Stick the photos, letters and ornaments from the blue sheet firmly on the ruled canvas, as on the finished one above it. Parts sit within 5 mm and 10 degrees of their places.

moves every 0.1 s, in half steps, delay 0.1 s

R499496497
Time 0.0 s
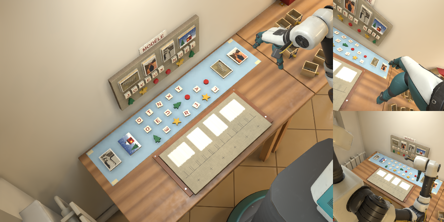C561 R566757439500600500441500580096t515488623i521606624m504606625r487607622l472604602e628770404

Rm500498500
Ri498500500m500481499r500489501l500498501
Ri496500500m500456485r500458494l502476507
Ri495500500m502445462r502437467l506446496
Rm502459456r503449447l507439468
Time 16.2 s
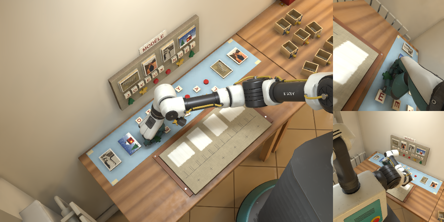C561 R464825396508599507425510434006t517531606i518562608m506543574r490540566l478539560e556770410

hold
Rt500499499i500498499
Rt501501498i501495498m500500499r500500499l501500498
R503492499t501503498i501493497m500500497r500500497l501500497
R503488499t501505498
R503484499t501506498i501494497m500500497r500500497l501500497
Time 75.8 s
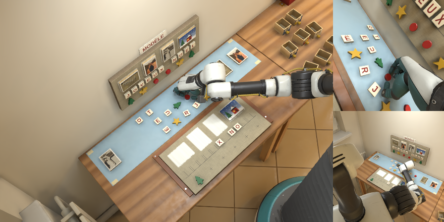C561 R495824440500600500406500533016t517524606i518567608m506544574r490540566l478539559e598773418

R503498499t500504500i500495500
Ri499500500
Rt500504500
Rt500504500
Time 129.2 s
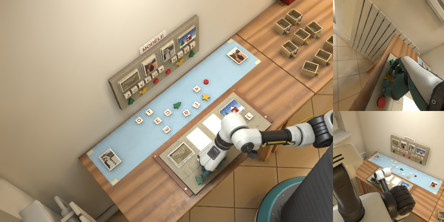C561 R516820361499600501426500433012t518528606i518565608m507544571r490541563l478541556e610789381

R503486504507500492500r500500502
R508486514508500490500l500500501
R514492524507500492500r500500501
R513496518505500496500
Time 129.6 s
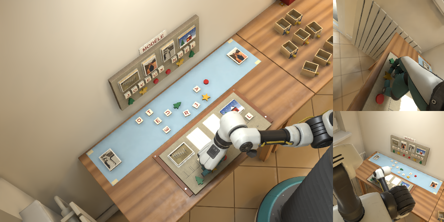C561 R517818363503600505426506433012t518528606i518565608m507544574r490540566l478540558e608789381

R507496508l501499502
hold
Rl501499501
hold
hold
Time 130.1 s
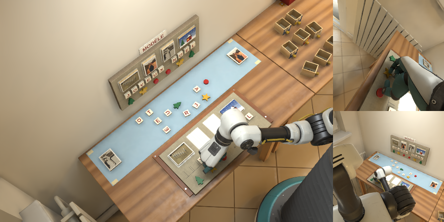C561 R518818365505600506426508434012t518528606i518565608m507544574r490540566l479539560e608789383

R501504498
R501512498
R501516498
R501514498i499501500
R503514499
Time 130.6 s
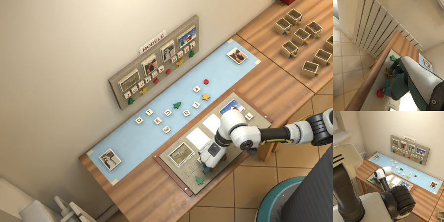C561 R518819365504600506426507434011t518528606i518564606m507544574r490540566l479539559e609789383

R504512500i499503502
Ri499504504
Ri499505504
Ri499505505
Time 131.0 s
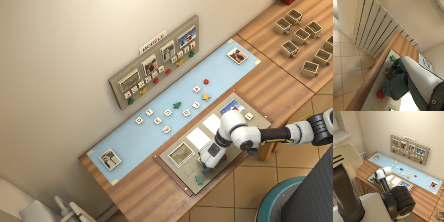C561 R518820365503600506426506434011t518528606i518564605m507544574r490540566l479539559e609789383

R504508500i498506505
R504502500i498506506
R503496499
R501490498i498506505
R501490498
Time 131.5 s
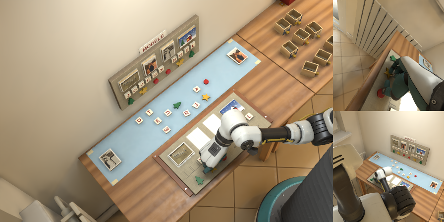C561 R518819365504600506426507433012t518528606i517565608m507544574r490540566l479539559e609789383

R501492498
Ri500502500
Ri500501499
Ri500499498
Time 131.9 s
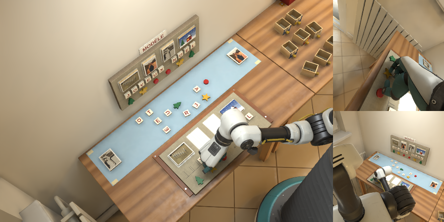C561 R518818365504600506426508434014t517528606i516570611m507544574r490540566l479539559e608789383

R500494500t499494500i500503497
R495482504t499491502i500505498
R486468513502500501500t499492501
R466460529503500504500t500496500
R444464549503500506500t500499499
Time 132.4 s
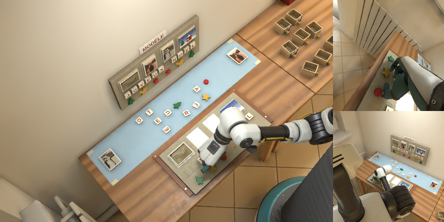C561 R517815366504600507426508434024t517520607i517574608m507544574r490540566l479539559e607788384

R425474566504500509500
R415486576505500512500
R409498583507500513500
R409506583507500513500
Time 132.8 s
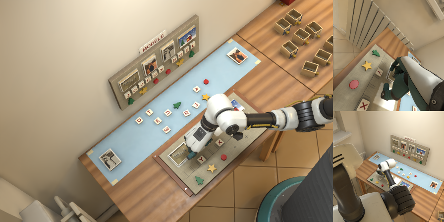C561 R503810379499600509425506434025t517519606i517575608m507544574r490540566l479539559e596782394

R413512580506500515500
R417518577506502515500
R427526567505502512500
R439528553504500509500
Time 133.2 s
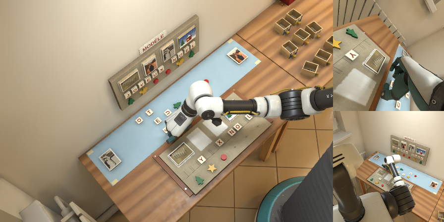C561 R485813395491599513425502434025t517519606i517575608m507544574r490540566l479539559e584774399

R459530537505500507500
R477526522
R491516509
R499504502
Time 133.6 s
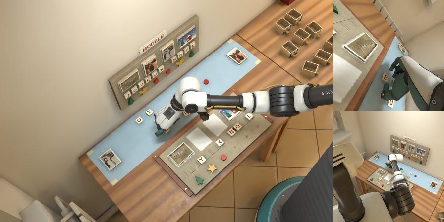C561 R475819404487598515424500434025t517519606i517575608m507544574r490540566l479539559e576767399

hold
hold
hold
R502506496t500504500i500495500
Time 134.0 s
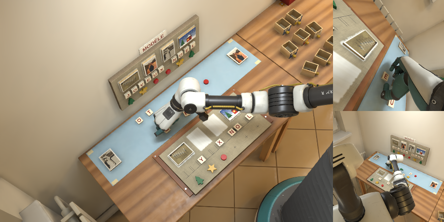C561 R474820405486598516425500434025t517519606i517575608m507544574r490540566l479539559e575766398

R501516494
R501518494t500504500i500495500
R500510496i501495500
Rt501502500i501495500
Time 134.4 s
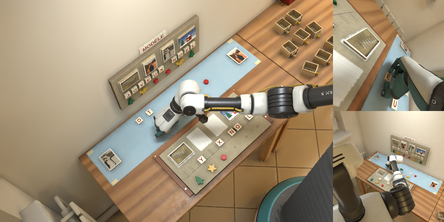C561 R474824404487598516424500434018t517523606i517569608m507544574r490540566l479539559e574766397

R503498499t501502500i501495500
R503498499t500503500i500495500
Rt500503500i500500499
Rt500504500i500500499
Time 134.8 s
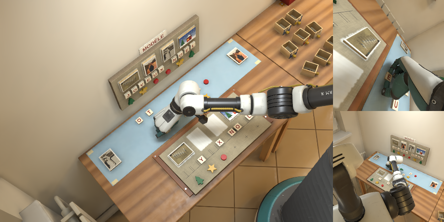C561 R474824404486598516425500434013t517526607i517565609m507544574r490540566l479539559e574766397

Rt500504500
Rt500504500
Rt500499500
R504494497t500501499i500496499m499500499r500500499l500500499
R503490499t501503498i501494498m500500497r500500497l500500497
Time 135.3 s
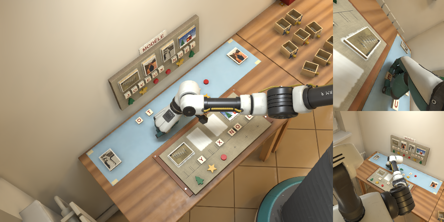C561 R474824404486598516424500434011t517529607i517566608m507544574r490540566l479539559e574766397

R503486499t501505497
R503482499t501506498i501494498m500500497r500500497l501500497
R508472498500502500500m500500497r500500497l501501498
R519460499500506500500m500500497l501501498
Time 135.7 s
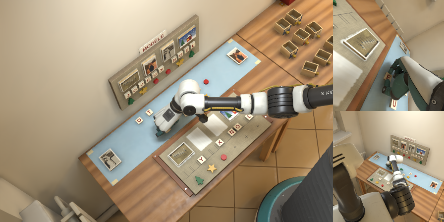C561 R474822404487598516424500434010t518529606i518564608m506544570r490540563l479539556e574766397

R540452502500518500500t500507497m500500497r500500497l500500498
R563452502500530500500
R583458502500542500500m500500497r500500497l500500498
R597464503500554500500
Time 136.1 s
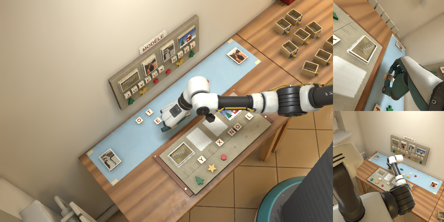C561 R483814405489598518416500446009t518530607i518564608m506544567r490540559l479540554e584773402

R597474505500560500500m500500497r500501498l500501498
R591482504500562500500
R587490504500562500500
R586494501500562500500m500501499r499501499l500501499
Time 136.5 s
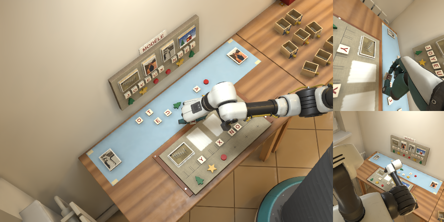C561 R502809406496598520401499484009t518530607i518564608m506544563r491541557l479541552e602782405

R585496503501560498500
R585498503501560498500
R587500504501562498500r500502499
R589504503501562498500
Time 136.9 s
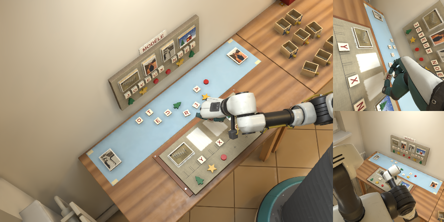C561 R519809407504598520403499525010t518530607i518564608m506545563r490542556l478542551e614787400

R594508504499560497500
R598512504499558497500
R591516504501550498500
R580520503501540498500
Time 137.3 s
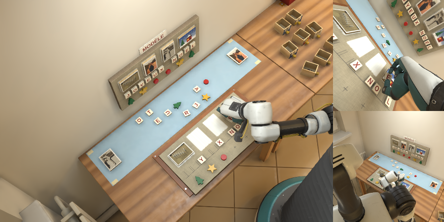C561 R538811408512598516421500562010t518530607i518564608m506545563r490543556l478542551e625790393

R558524502501526498500
R538526501501516498500
R519518499
hold
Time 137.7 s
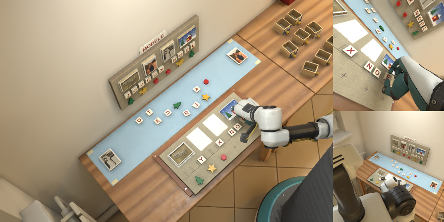C561 R549816408515598514433500574010t518530607i518564608m506545563r490543556l478542551e634791390

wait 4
R499498497
hold
hold
R498498499
hold
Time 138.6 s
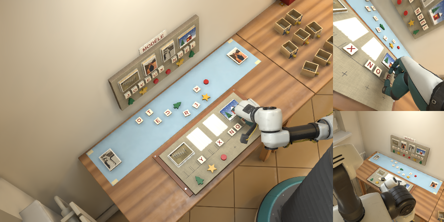C561 R549816408515598514433500574010t518530607i518564608m506545563r490543556l478542551e635791390

hold
R499500497489500512500
R499504497478498524500
R502508501471498532500
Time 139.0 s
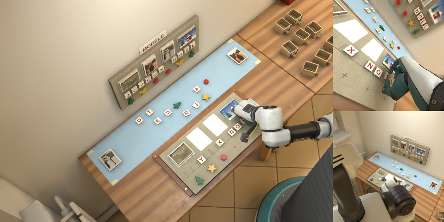C561 R549817408510599510433500574010t518530607i518564608m506545563r490543556l478542551e636791391

R502510501472498530500t500506498i501493497
R501510498480498519500
R500508496491500509500
R498504495
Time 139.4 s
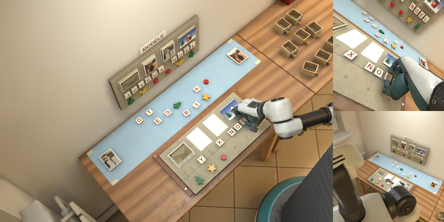C561 R548819408493600494432500573010t518529607i518564608m506545563r490543556l478542551e646786405

hold
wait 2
Rt500503499i501497499
Rt499500500i500499500
Rt500498500i500502500
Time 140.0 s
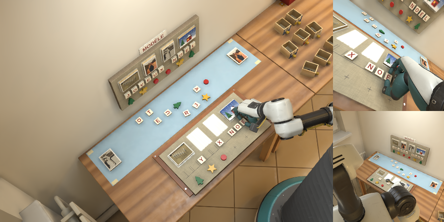C561 R548820408493599493432500574010t518529607i518564608m506545563r490543556l478542551e647785406

Rt499495501i499505500
Rt500496500
Rm500499505r500499502l500499501
Rm500498507r500498506l501498505
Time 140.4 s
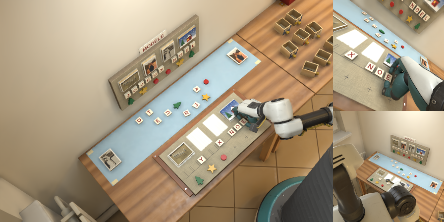C561 R548820408493600493432500574016t517526608i517568608m506545563r490543556l478542551e647786406

Rt500500499m500498508r500498504l500499504
R501494498499500497500m500500506r500497504l500499503
R501488498496498495500m500501504r500498504l501498503
R507484492494498494500m500501503l501498503
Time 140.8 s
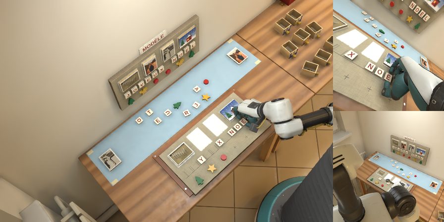C561 R548820408493600493432501574015t517525606i517569608m506543571r490541561l478540555e647785406

R520488481492498493500
R522494476492500493500r500501502l500500501
R513498484l500501501
R504502493
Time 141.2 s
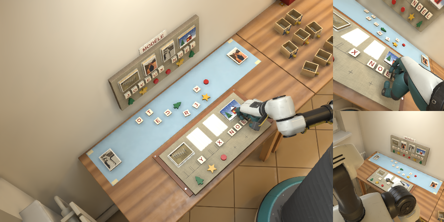C561 R551818405497599488432507573016t517525606i517569608m506544574r490539564l479538558e648785407

R499508497l500501501
R498512499
R498514499
R499514497
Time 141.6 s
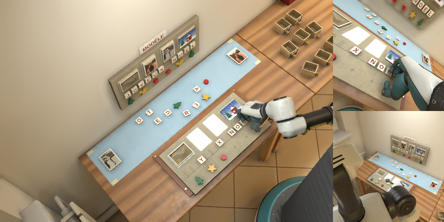C561 R552819404498599487432508573016t517525606i517568607m506544574r490540566l478539559e648785406

hold
R500508496
R502502496
R502494496i499502503
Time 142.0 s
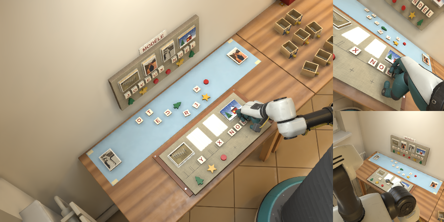C561 R552819405497599488432507573015t517525606i517567606m506544574r490540566l478539559e648785405

R499488497i499502503
R499486497
hold
Ri500499499
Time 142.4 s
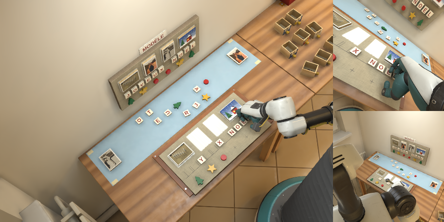C561 R552818404498599487432508573016t517525606i517569609m506544574r490540566l478539559e648785406

hold
hold
R496484503t499494500i499506499
R489470512503500499500
R476462532
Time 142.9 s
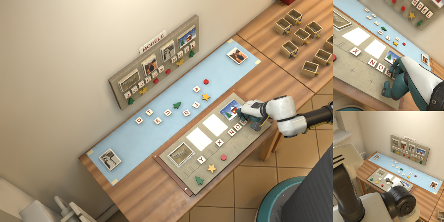C561 R552817405498599487432508573018t517524606i517570608m506544574r490540566l478539559e647785407

R463464551503500499500
R451472573504502500500
R441482586505502498500
R436492592507502499500
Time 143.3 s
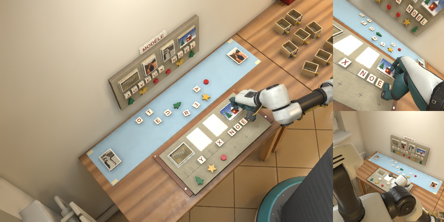C561 R545810414498599489432506573025t516520606i516575607m506544574r490540566l478539559e639776426

R433498593507502499500
R436506592507502499500
R436510592510502499500
R438516589509502500500
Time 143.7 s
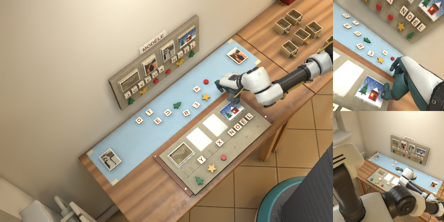C561 R532811434499600494433504574025t516520606i516575607m506544574r490540566l478539559e628762441

R443522583507502499500
R451528573507502499500
R461530559
R473530537
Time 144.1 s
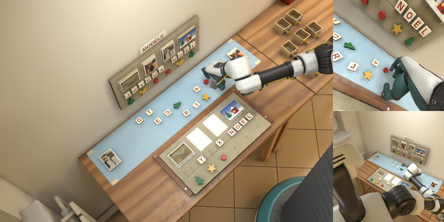C561 R521815452500600498434502575025t516520606i516575607m506544574r490540566l478539559e619765438

R483526523
R493516508
hold
R502498496502500501500
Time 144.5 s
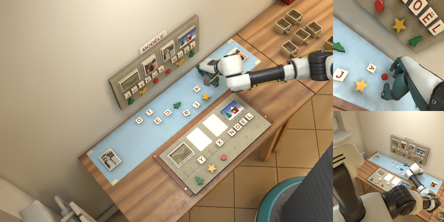C561 R517820458500600499434501576025t516520606i516575607m506544574r490540566l478539559e614768433

hold
hold
R496508498t501504500i501495500
R495516497
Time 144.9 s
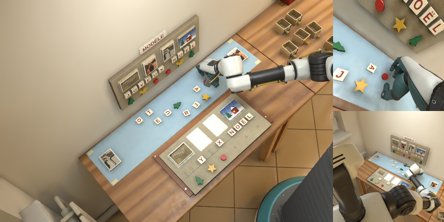C561 R517821458500600500434500576025t516520606i516575607m506544574r490540566l478539559e614768433

R495518497i501495500
R496510498i500495500
R499504497t500502500i500495500
R501500498t500503500i500495500
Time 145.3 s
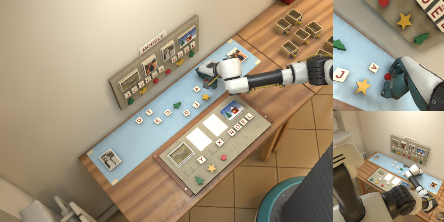C561 R516824458500600500434500576018t517523606i517569607m506544574r490540566l478539559e613771430

Rt500503500i500495500
Rt500503500i500495500
Rt500503500i500501500
Rt500504500i500501500
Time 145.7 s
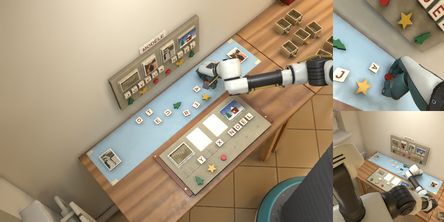C561 R516825458500600500434500575012t517527606i518563608m506544574r490540566l478539559e613771430

Rt501504500
Rt501504500
Rt500499500i500499500
Rt500501499i500496499m500500499r500500499
R501494498t500503498i501494498m500500497r500500497l501500497
R501492498t501505497i501494497
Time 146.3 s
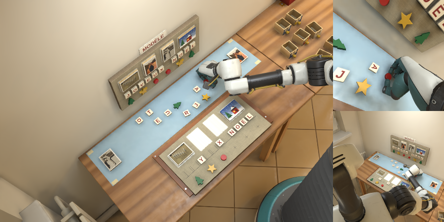C561 R516825458500600500434500576009t517530606i518564608m506544574r490540566l478539559e613771430

R501488498t501505498m500500497r500500497
R502484496t501506498i501494498m500500497r500500497l501500498
R502472492m500500497l500500498
R505460482500496500500t500504499i501496499m500500497r500500497l500500498
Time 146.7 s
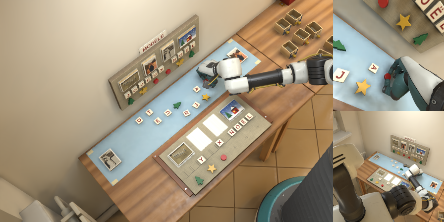C561 R516823457500600500434500576007t518531606i518563607m507544570r490540562l479539556e613770431

R512450461500488500500t500502499i500498499m500500497l500500498
R521450436500478500500r500501498l500501499
R528456411500468500500t500503499i500497499
R532464396500460500500t500504499r499502500
